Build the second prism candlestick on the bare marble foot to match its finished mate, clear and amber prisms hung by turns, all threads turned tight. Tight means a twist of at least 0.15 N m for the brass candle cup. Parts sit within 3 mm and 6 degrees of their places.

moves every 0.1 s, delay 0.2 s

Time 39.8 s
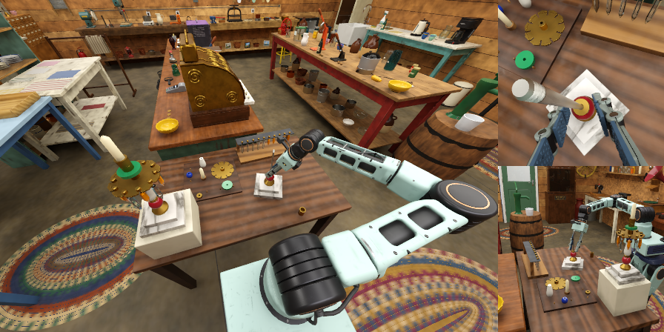C548 R527654380463589527560500580041e609584294

R513489485
R509489480e506495476
R500488471e505495475
R489487465e503491478
R474488471e498486496
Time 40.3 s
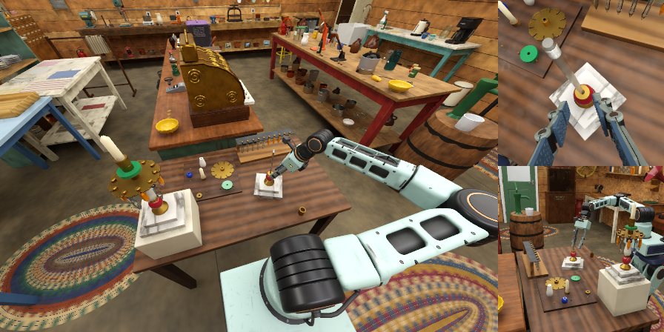C548 R531649372463589528560500580041e612580283

R461490485e493483519
R453493501e488486540
R450495512499500500513e482488554
R451497519e477491557
R453500523
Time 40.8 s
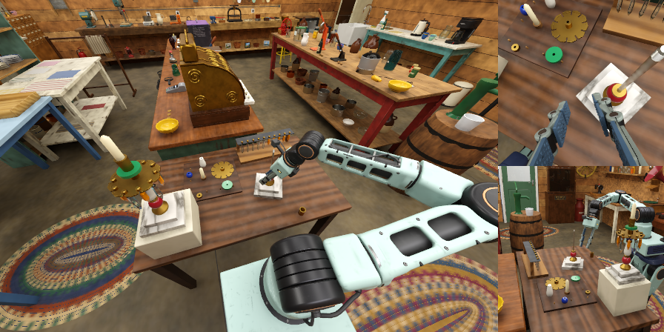C548 R513643363463589527560500580041e607572295

R454502526
R455502528e466499549
R456504529e465502545
R457505530e462504542
R458506531501500500500e462506538
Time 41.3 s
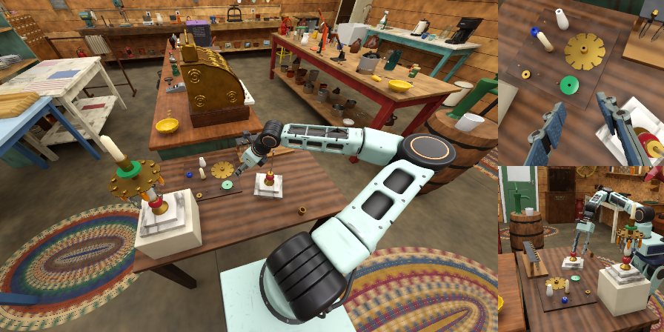C548 R487644377464589526560501580054e589570324

R458508532e461509535
R459510531e460510531
R459510532e459511528
R460512532e458513525
R460514531e458515522
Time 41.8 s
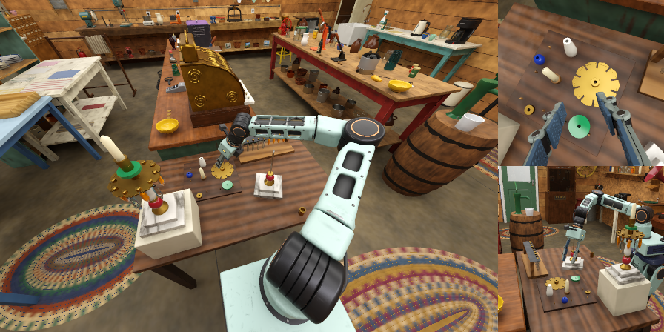C548 R463648394464590526560500580054e566574343

R461517530e458516519
R462519529501500500500e457517516
R464522527e458520513
R468524522e463519509
R478521515
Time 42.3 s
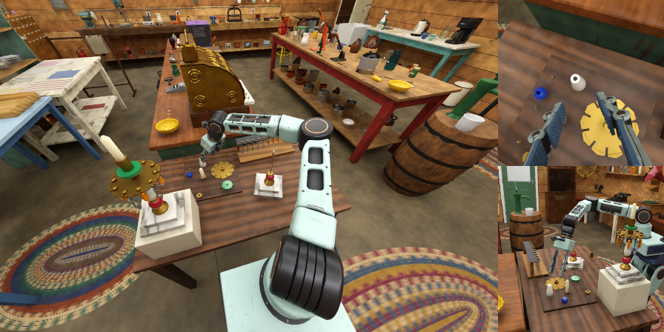C548 R441656410464590526559500580054e541584353

R489516508
R497510504
hold
hold
hold
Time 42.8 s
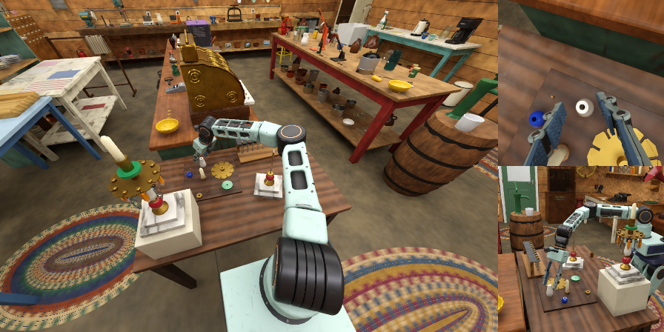C548 R432665415464589527559500580054e533588355

hold
R500506501
R501513501
R501520500
R501522500500500501500
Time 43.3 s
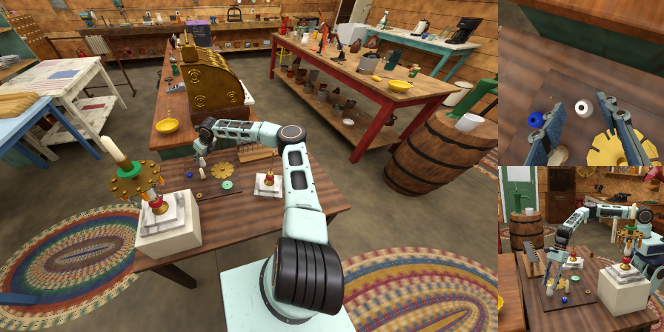C548 R432667416464589527560500580054e533590355

R500517500
R501512500e500509500
R500505500e500506500
R500502500e500502500
R500501500500500500474e500501500
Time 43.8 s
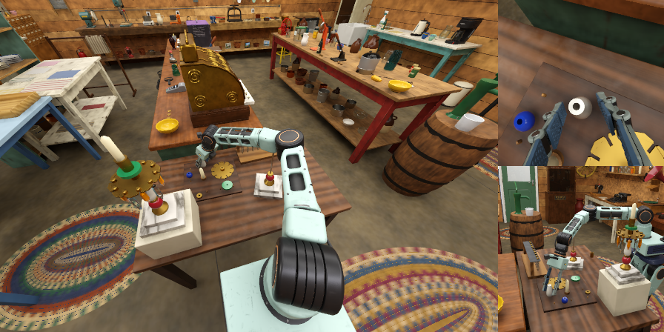C548 R433676416463589527559500580054e533595355

hold
hold
hold
R500500500
hold
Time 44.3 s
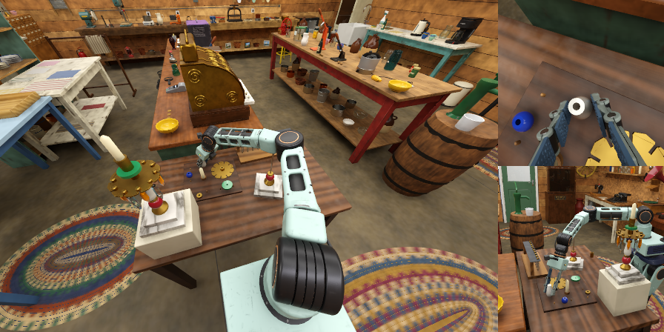C548 R433676416463589527559500580035e533594355

R500499500
R500492500500500500490
R501483499
R506475497
R513470495e516485498
R522466490e527482495
